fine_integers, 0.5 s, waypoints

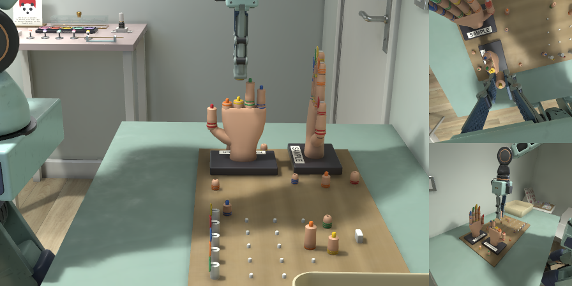R 421 299 235, 0 0 -100, 7 -100 0, 18. Base. Camera 456 -952 546, -6 93 -35, 100 7 0
42057,29931,23540,31381,1146,19,1828,0,0,0

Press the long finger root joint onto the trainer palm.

41779,32643,23267,31379,1142,5,0,-3,-11,-1
